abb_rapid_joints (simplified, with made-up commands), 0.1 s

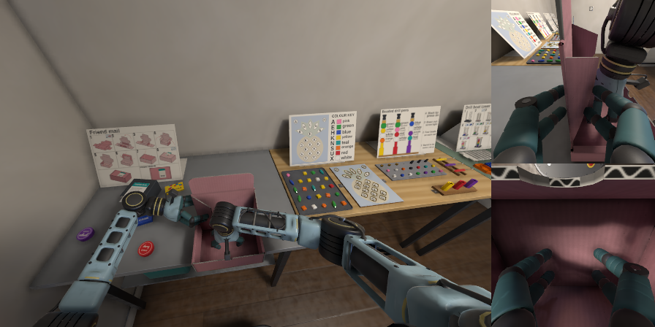R joints 48 12 -78 86 42 -86 -19, 428 13 800, 14 0 -99, 1 100 0, 58, tips 19 -37 131, 19 37 131, -19 37 131, -19 -37 131. L joints 22 21 -15 78 94 -84 8, 493 86 924, -1 -94 -34, -100 2 -1, 35, tips 19 35 131, 19 -16 131, -19 -18 131, -19 24 131. Torso joints 736. Base. Camera 133 -12 1445, 75 -11 -65, -15 -99 0
T_ROB_R: MoveAbsJ [48.0,12.0,-78.3,86.3,41.8,-85.9,-18.6], v10, fine, tool0;
T_ROB_R: g_MoveTo 58.0;
T_ROB_R: Set_thumb [18.9,-37.3,131.2];
T_ROB_R: Set_index [18.6,36.9,131.1];
T_ROB_R: Set_middle [-18.6,36.6,131.2];
T_ROB_R: Set_ring [-18.6,-36.9,131.0];
T_ROB_L: MoveAbsJ [22.1,21.2,-14.6,78.1,94.1,-84.2,7.7], v10, fine, tool0;
T_ROB_L: g_MoveTo 34.8;
T_ROB_L: Set_thumb [18.8,35.0,130.7];
T_ROB_L: Set_index [18.6,-15.9,131.3];
T_ROB_L: Set_middle [-18.6,-18.1,130.9];
T_ROB_L: Set_ring [-18.6,23.9,131.1];
Set_torso [735.8];
Set_base [0.0,0.0,0.0];

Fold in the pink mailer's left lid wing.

T_ROB_R: MoveAbsJ [47.1,12.0,-79.0,85.3,40.7,-84.2,-18.0], v50, fine, tool0;
T_ROB_R: g_MoveTo 56.2;
T_ROB_R: Set_thumb [18.9,-32.4,131.2];
T_ROB_R: Set_index [18.6,39.7,132.3];
T_ROB_R: Set_middle [-18.6,37.4,130.5];
T_ROB_R: Set_ring [-18.6,-36.6,131.0];
T_ROB_L: MoveAbsJ [23.3,20.4,-15.1,76.8,93.8,-83.9,7.6], v60, fine, tool0;
T_ROB_L: g_MoveTo 29.6;
T_ROB_L: Set_thumb [19.0,34.9,130.9];
T_ROB_L: Set_index [18.6,-9.9,131.3];
T_ROB_L: Set_middle [-18.6,-14.1,130.9];
T_ROB_L: Set_ring [-18.6,24.2,131.1];
Set_torso [734.8];
